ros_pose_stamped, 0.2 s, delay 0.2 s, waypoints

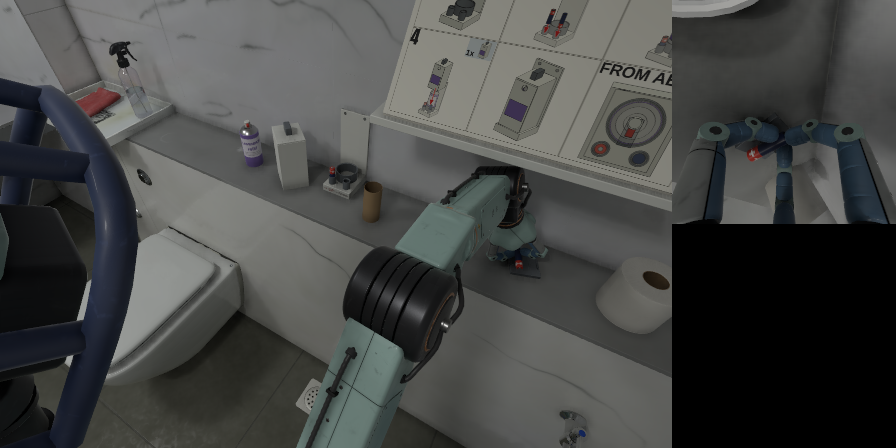R 597 -336 22, 24 -45 -86, 41 -75 51, 10, tips 0 -15 132, 9 5 129, -11 7 132. Base. Camera -9 -57 642, 69 16 -71, 23 -97 0
pose: {position: {x: 0.5970, y: -0.3356, z: 0.0221}, orientation: {x: 0.934, y: 0.237, z: 0.066, w: 0.258}}
gripper: {position: 0.0097}
thumb: {thumb_x: 0.0000, thumb_y: -0.0150, thumb_z: 0.1320}
index: {index_x: 0.0090, index_y: 0.0049, index_z: 0.1295}
middle: {middle_x: -0.0113, middle_y: 0.0073, middle_z: 0.1316}
base: {forward: 0.0000, left: 0.0000, turn_left: 0.000}

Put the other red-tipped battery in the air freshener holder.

pose: {position: {x: 0.5946, y: -0.3135, z: 0.0508}, orientation: {x: 0.906, y: 0.180, z: 0.239, w: 0.300}}
gripper: {position: 0.0000}
thumb: {thumb_x: 0.0000, thumb_y: -0.0110, thumb_z: 0.1299}
index: {index_x: 0.0071, index_y: 0.0034, index_z: 0.1280}
middle: {middle_x: -0.0078, middle_y: 0.0032, middle_z: 0.1289}
base: {forward: 0.0000, left: 0.0007, turn_left: 0.000}
